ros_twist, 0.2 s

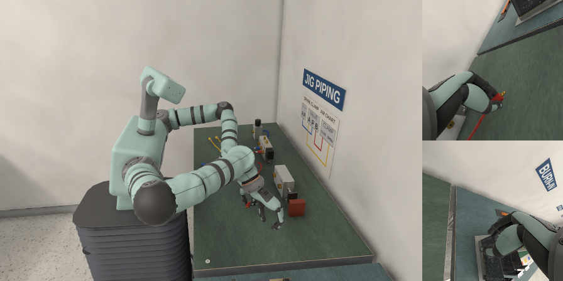R 491 -365 214, 0 0 -100, 71 -70 0, 25, tips 13 20 105, 17 58 105, 3 58 105. L 478 -99 61, 0 0 -100, -81 59 0, 9, tips 12 -28 105, 16 -49 106, 4 -50 105. Base. Camera 318 -950 781, 2 90 -44, 100 -5 -5

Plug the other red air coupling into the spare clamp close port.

right_twist: {linear: {x: 0.000, y: 0.000, z: 0.000}, angular: {x: 0.00, y: 0.00, z: 0.00}}
right_gripper: {position: 0.024}
right_thumb: {thumb_x: 0.000, thumb_y: 0.000, thumb_z: 0.000}
right_index: {index_x: 0.000, index_y: 0.000, index_z: 0.000}
right_middle: {middle_x: 0.000, middle_y: 0.000, middle_z: 0.000}
left_twist: {linear: {x: 0.002, y: -0.001, z: 0.008}, angular: {x: 0.00, y: 0.00, z: 0.00}}
left_gripper: {position: 0.000}
left_thumb: {thumb_x: 0.000, thumb_y: 0.000, thumb_z: 0.000}
left_index: {index_x: 0.000, index_y: 0.000, index_z: 0.000}
left_middle: {middle_x: 0.000, middle_y: 0.000, middle_z: 0.000}
cmd_vel: {linear: {x: 0.000, y: 0.000}, angular: {z: 0.00}}
